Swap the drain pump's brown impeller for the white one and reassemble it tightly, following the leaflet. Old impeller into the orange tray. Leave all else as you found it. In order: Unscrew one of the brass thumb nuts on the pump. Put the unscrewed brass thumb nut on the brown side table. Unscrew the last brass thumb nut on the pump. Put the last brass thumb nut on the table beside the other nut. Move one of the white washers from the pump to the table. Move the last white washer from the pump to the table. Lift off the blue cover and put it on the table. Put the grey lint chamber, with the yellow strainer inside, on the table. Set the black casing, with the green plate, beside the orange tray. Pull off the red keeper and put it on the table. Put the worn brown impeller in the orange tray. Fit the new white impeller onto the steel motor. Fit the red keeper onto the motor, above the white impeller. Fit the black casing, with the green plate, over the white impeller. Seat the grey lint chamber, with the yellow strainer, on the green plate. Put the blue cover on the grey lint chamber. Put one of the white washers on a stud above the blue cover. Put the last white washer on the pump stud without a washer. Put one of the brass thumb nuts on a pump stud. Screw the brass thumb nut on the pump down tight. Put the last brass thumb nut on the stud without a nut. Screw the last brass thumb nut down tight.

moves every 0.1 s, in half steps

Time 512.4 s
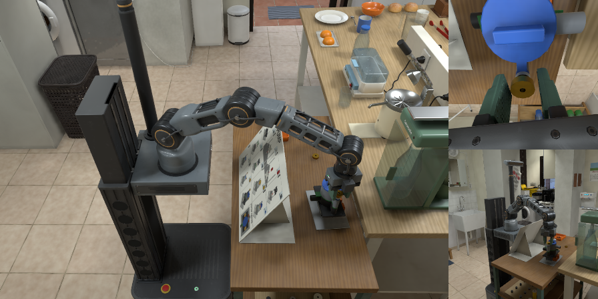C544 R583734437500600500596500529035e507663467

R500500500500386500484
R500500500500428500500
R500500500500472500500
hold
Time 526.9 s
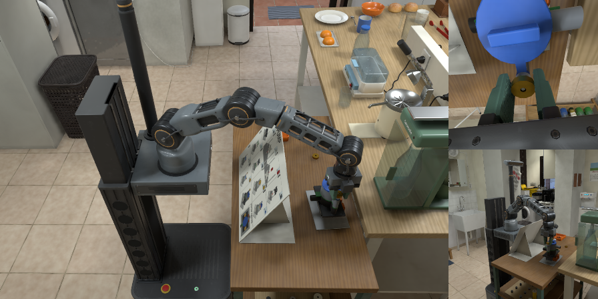C544 R583735437500600500600500510027e507663467

R502500501501614498500
R502500501501612498500
R502500501501612498500
R502500501501614498500
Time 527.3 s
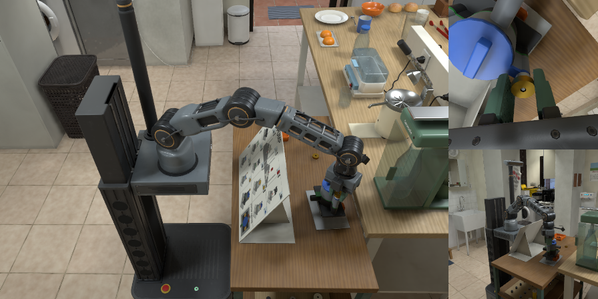C544 R583735437499600500567500426027e507664467

R503500499501612498500
R503500499501612498500
R503500499501614498500
R503500499501614498500
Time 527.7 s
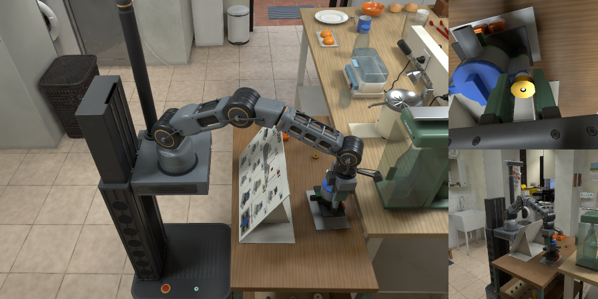C544 R583735437499600500491500400027e507664467

R503500499501610498500
R503500499501592498500
R503500499501574498500
R501500498501564498500
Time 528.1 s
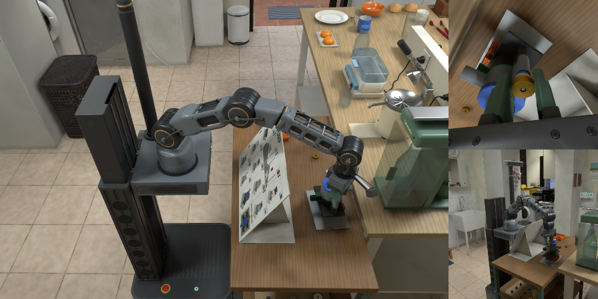C544 R583735437499600500434499425027e507664467

R501500498501560498500
R501500498501560498500
R501500498501562498500
R501500498501562498500
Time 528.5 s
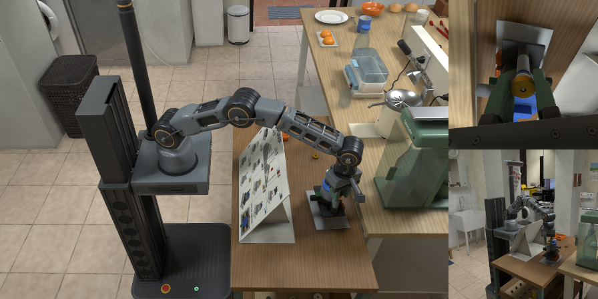C544 R583735437499600500406499466027e507664467

R501500498501560498500
R501500498501562498500
R500500500500562500500
R502500501500562500500
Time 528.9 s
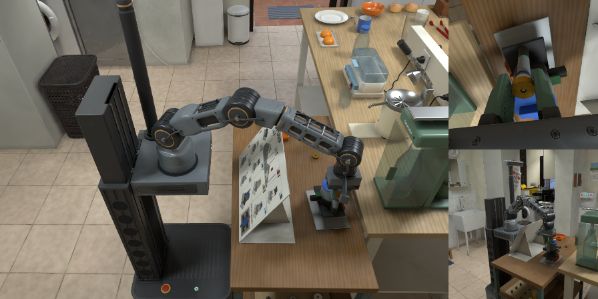C544 R583735436500600500401500510026e507664467

R502500501500560500490
R502500501501560498500
R502500501501562498500
R502500501500562500500
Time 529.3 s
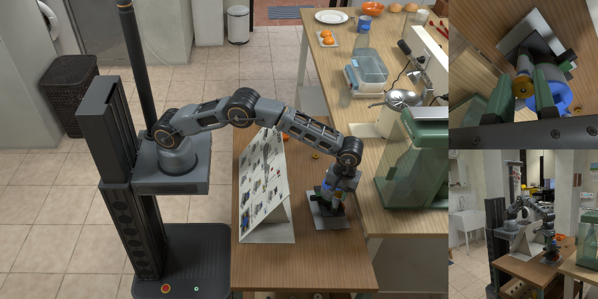C544 R583735436500600500414500552025e507664467

R502500501500560500500
R500500500500546500500
R500500500500490500500
hold
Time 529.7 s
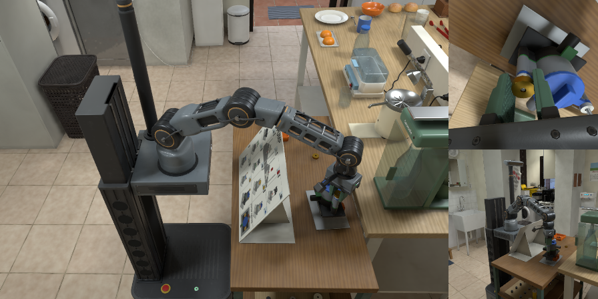C544 R583735437499600500432499573025e507664467

hold
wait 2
R500500500500498500513
hold
hold
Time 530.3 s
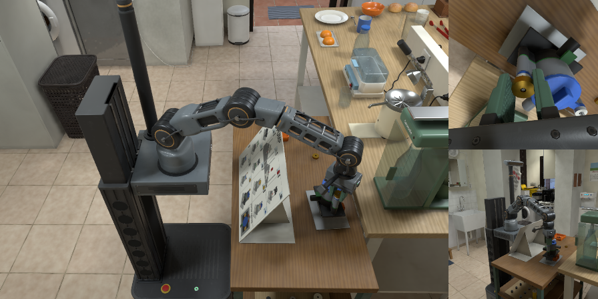C544 R583735437499600500425499566025e507664467

hold
hold
hold
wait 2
R500476500
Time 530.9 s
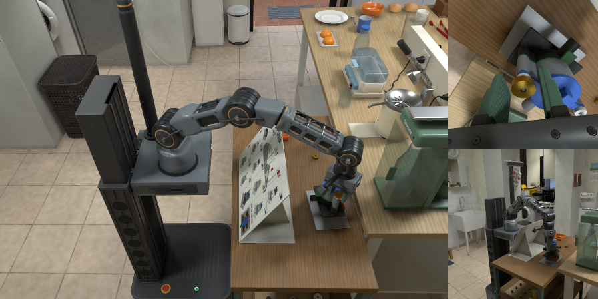C544 R583735437499600500424499565038e507664467

R501454503500498500500
R500448514498484499500
R500460533498468499500
R501476567500454500500
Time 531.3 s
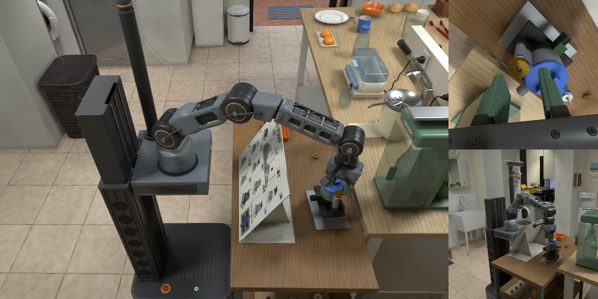C544 R583726440500600500417500556038e505660469

R499490596500444500500
R499500615500436500500
R500506620500432500500
R502516621500428500500
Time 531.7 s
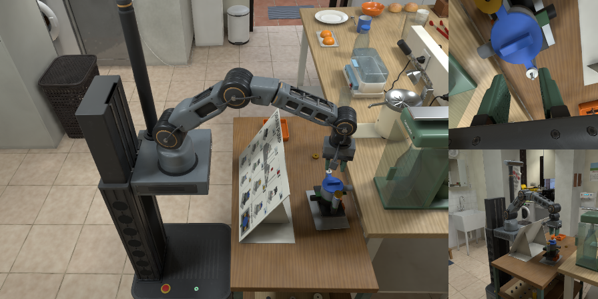C544 R583725462500600500401500515038e503653480

R500526620499428502500
R501538616501428503500
R501550612502428501500
R501562604500430500500
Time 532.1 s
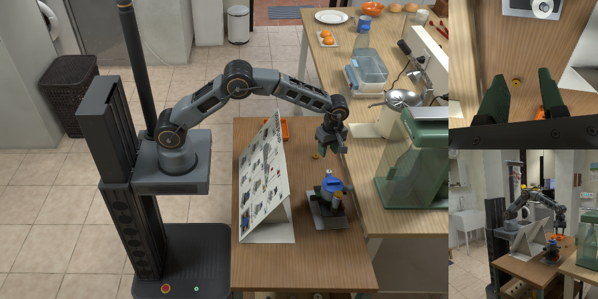C544 R584733487500600500408500462038e504653490

R500570602500432500500
R501574597500432500500
R500576594500432500500
R499582584500432500500
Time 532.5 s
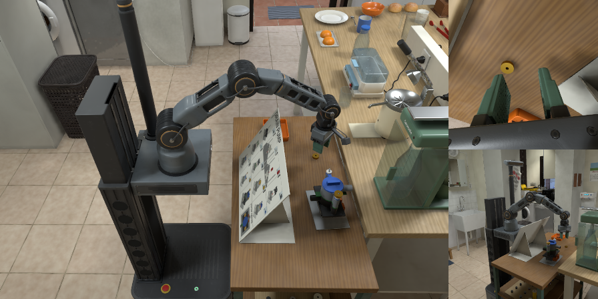C544 R584748508500600499438499422038e508659500

R500588571502434501500
R501580543503448499500
R501562517501466498500
R501532503501484498500
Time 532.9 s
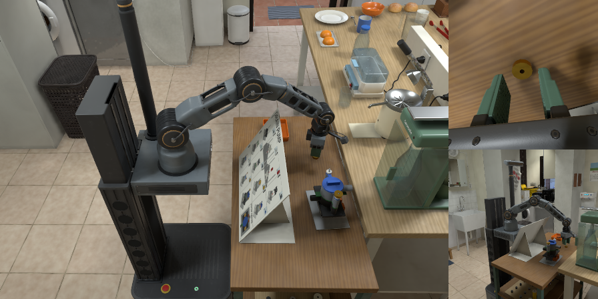C544 R584765518500600500472500404038e513668505

R500510500500494500500
hold
hold
R503512499
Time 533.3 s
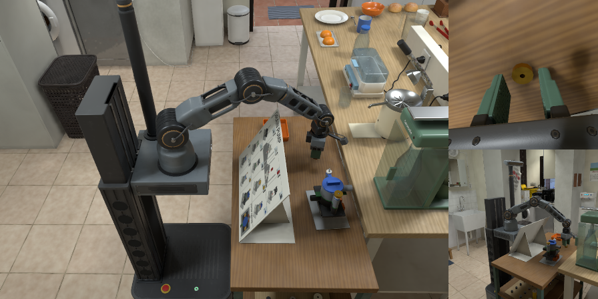C544 R584766518500600500475500403038e514669505

R506524499501502498500
R503528499
R500524500
R500514500
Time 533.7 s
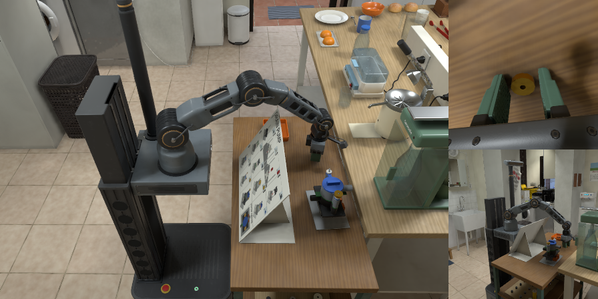C544 R584771518500600500474500404038e515672505

hold
hold
R500498500500500500462
hold
R500500500
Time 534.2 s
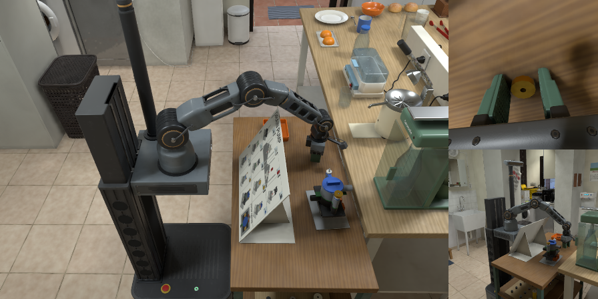C544 R584772518500600500474500404034e515673505

hold
hold
hold
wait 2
R499474497500482500500
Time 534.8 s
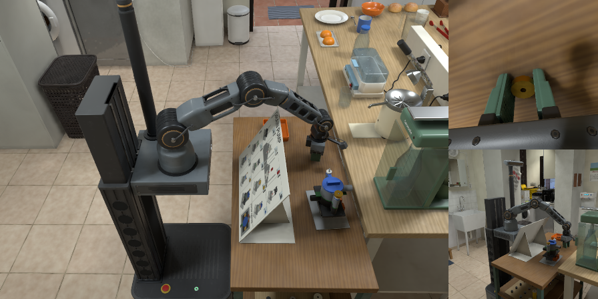C544 R584772518500600500474500404026e515673505

R498446492500460500500
R499422471500430500500
R497416448497406501500
R497416425497392501500
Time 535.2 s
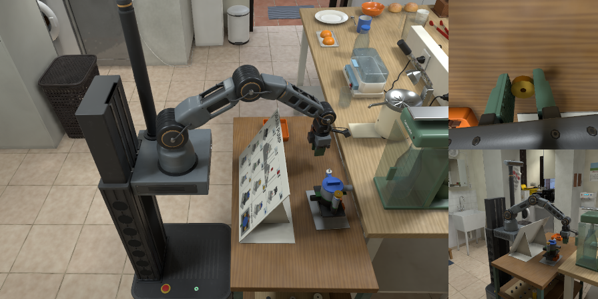C544 R584760514501600501511501401026e511664502

R495420410497388501500
R494424404497386501500
R495426405497386501500
R495426405497388501500
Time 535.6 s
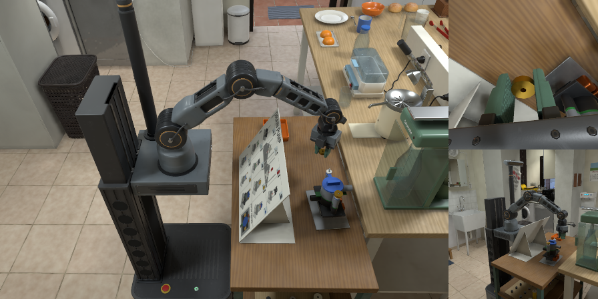C544 R583741493500600500586500449026e506655493

R495426405499390502500
R495426405499388502500
R497428411498390499500
R497450430498410499500
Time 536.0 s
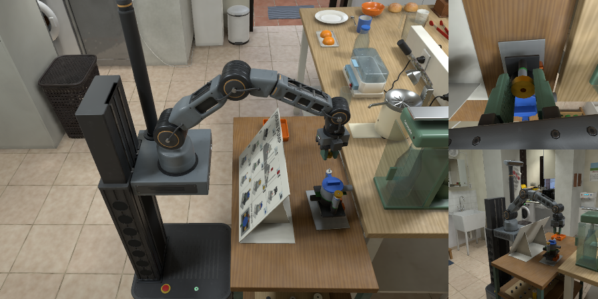C544 R582725473500600500596500527026e501650484

R497474451498430499500
R498496468499444502500
R501510479499452502500
R500524488500456500500
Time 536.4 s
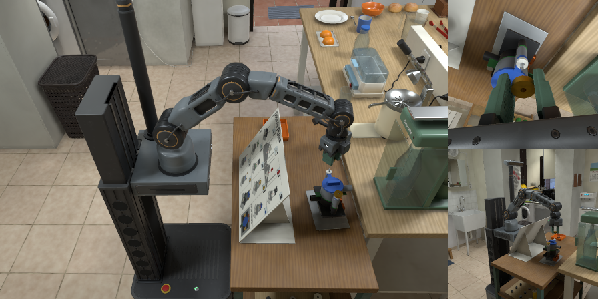C544 R582723465500600500576500566026e501651481

R500532493498458499500
R499524497498474499500
hold
hold
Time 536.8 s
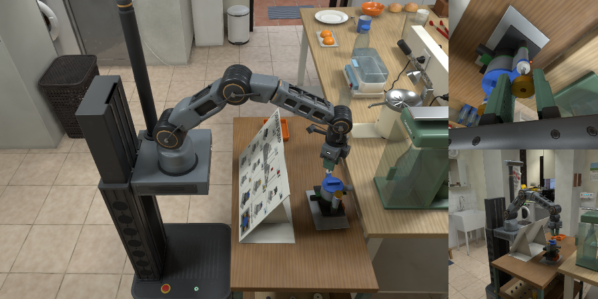C544 R582728465500600500561500579026e502652481

hold
R500500500
R500504500
R500510500
R498512499
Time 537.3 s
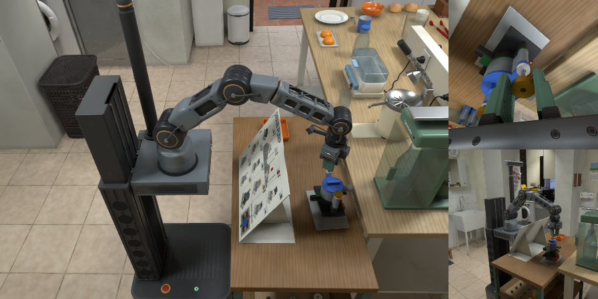C544 R582729465500600500561500579026e502652481

R499512497
R501510498
R500510500
R500510500
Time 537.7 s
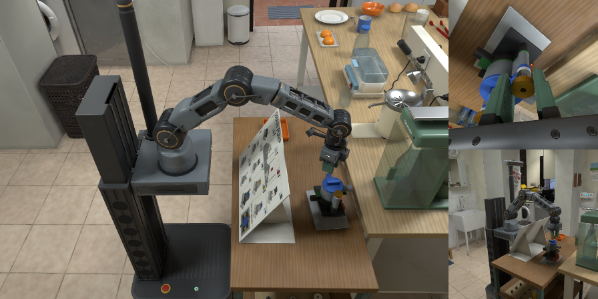C544 R582731464500600500561500579026e503653480

R500510500
R500512500
R500512500
hold
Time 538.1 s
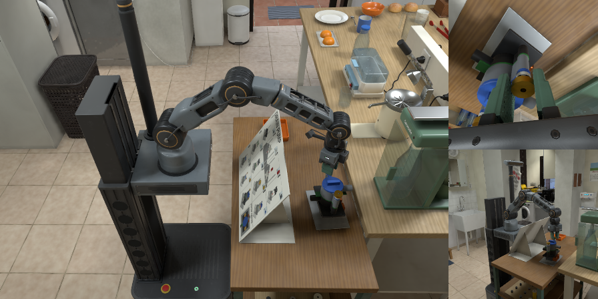C544 R582734465500600500561500579026e503653480

hold
R500502500502548501500
R500502500502598501500
R500502500500622500500
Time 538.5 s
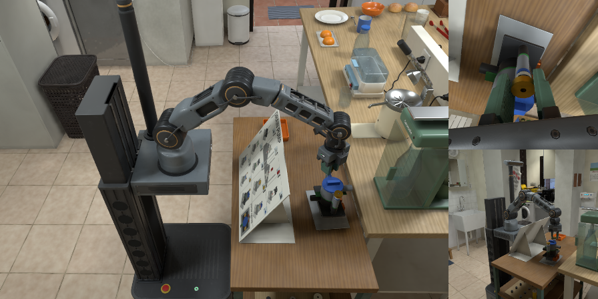C544 R582734465500600500590500544026e504654480

R500502500501624498500
R500502500503622499500
R501502498503622499500
R501502498501622498500
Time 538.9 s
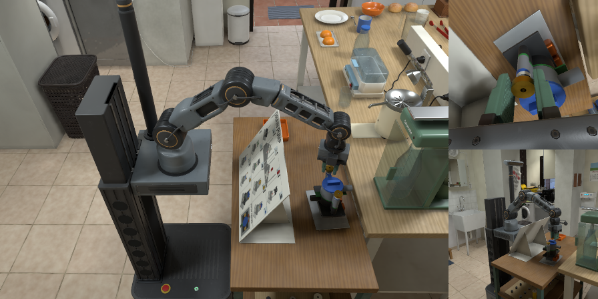C544 R582734465500600500590500457026e504654480

R501502498500622500500
R501502498500622500500
R501502498501622498500
R501502498503622499500
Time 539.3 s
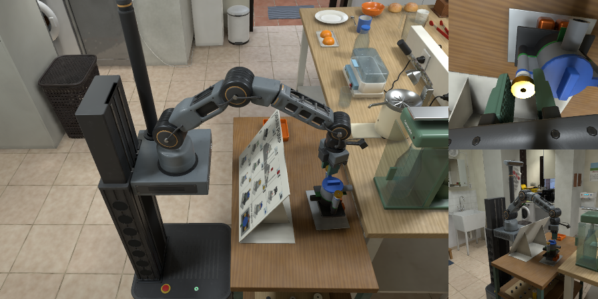C544 R582734464500600500524500403026e504654480

R501502498503622499500
R501502498502622501500
R501502498502622501500
R501502498501624498500
